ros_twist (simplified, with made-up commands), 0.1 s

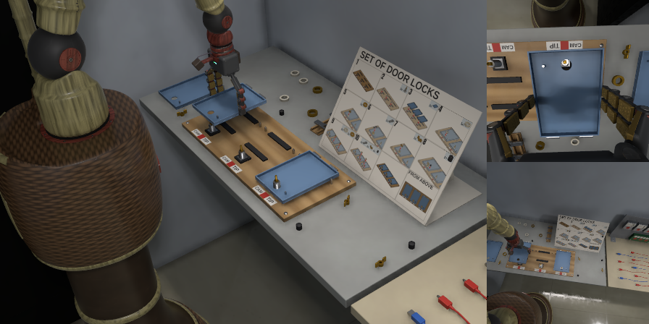R 461 197 899, 0 0 -100, -26 97 0, 129. Base. Camera 86 -1443 1959, 19 77 -61, 95 -31 -10

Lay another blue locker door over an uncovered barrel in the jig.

twist: {linear: {x: -0.007, y: -0.012, z: -0.031}, angular: {x: 0.00, y: 0.00, z: 0.00}}
gripper: {position: 0.112}
cmd_vel: {linear: {x: 0.000, y: 0.000}, angular: {z: 0.00}}
